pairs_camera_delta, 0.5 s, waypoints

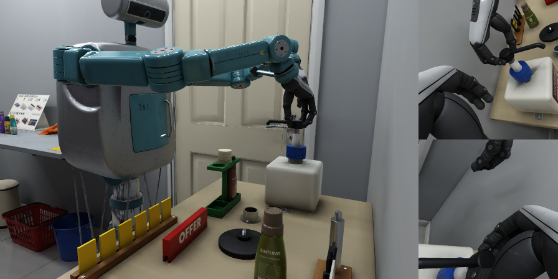R 252 -48 834, -1 98 18, 91 -7 42, 23, tips 19 25 124, 21 64 126, 4 64 125. L 289 -125 991, -1 99 17, -26 -17 95, 66, tips 16 -6 125, 21 -88 126, 4 -88 125. Base. Camera 333, 1 -98 -17

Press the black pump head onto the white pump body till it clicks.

R: position x=+0 y=-16 z=-3 rotation rx=-0.1 ry=-0.1 rz=-0.1 grip=+17 thumb thumb_x=-2 thumb_y=-10 thumb_z=+0 index index_x=-1 index_y=+12 index_z=-1 middle middle_x=+0 middle_y=+11 middle_z=-1 | L: position x=+0 y=+0 z=-1 grip=+1 thumb thumb_x=+1 thumb_y=+0 thumb_z=+0 index index_x=+0 index_y=+0 index_z=+0 middle middle_x=+0 middle_y=+0 middle_z=+0 | base forward=+0 left=+0 turn_left=+0.0
